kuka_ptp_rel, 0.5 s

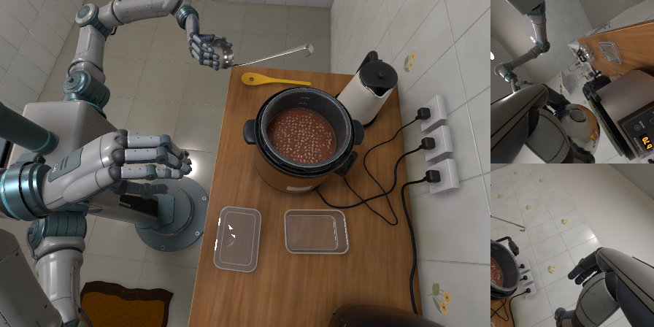R joints 125 57 126 110 47 103 164, 439 -166 1429, 71 -8 -70, 63 52 58, 49, tips 15 16 122, 21 79 123, 4 80 123, -12 81 120, -28 82 106. L joints 102 100 95 115 2 -59 -133, 494 266 1198, 90 -42 -13, 42 91 -5, 72, tips 16 -4 123, 22 -92 122, 4 -90 123, -12 -84 120, -27 -85 105. Torso joints 786. Camera 550 -272 1754, -1 33 -94, 100 -5 -2

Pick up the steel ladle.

R: PTP_REL {A1 -9.04, A2 1.45, A3 6.75, A4 6.52, A5 3.84, A6 -19.60, A7 -2.31}
R: GRIP(49.8)
R: SET_little({little_x 0.0, little_y 0.0, little_z 1.1})
L: PTP_REL {A1 4.07, A2 -8.62, A3 -1.13, A4 -6.03, A5 17.82, A6 -12.29, A7 -6.00}
L: GRIP(57.4)
